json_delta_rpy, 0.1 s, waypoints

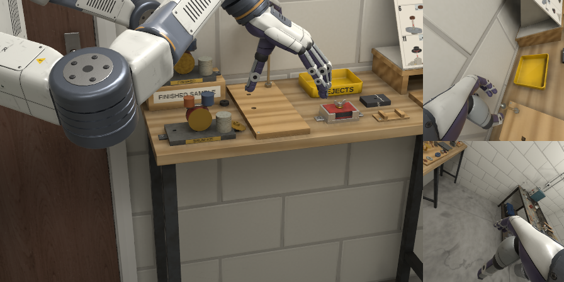R 622 -64 343, 0 0 -100, 100 0 0, 96, tips 15 -12 123, 21 106 124, 4 106 125, -13 107 122, -28 104 102. L 590 714 175, -1 0 -100, -43 -90 0, 47, tips 15 -16 124, 24 -77 125, 6 -78 126, -10 -40 66, -21 -39 60. Base. Camera 594 -1068 757, -9 88 -46, 100 9 -2

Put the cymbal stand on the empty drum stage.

{"right": {"position": {"x": 0.0, "y": 0.3, "z": -0.1}, "thumb": {"thumb_x": -0.1, "thumb_y": 0.0, "thumb_z": 0.0}}, "left": {"position": {"x": 0.4, "y": -0.2, "z": -8.0}, "rotation": {"roll": -0.1, "pitch": -0.3, "yaw": 0.4}, "grip": 0.39, "thumb": {"thumb_x": 0.0, "thumb_y": -5.0, "thumb_z": 0.0}, "index": {"index_x": 0.0, "index_y": 5.0, "index_z": 0.0}, "middle": {"middle_x": 0.0, "middle_y": 6.0, "middle_z": 0.0}, "ring": {"ring_x": 0.0, "ring_y": 0.0, "ring_z": -0.8}, "little": {"little_x": -0.4, "little_y": -0.9, "little_z": -1.7}}}
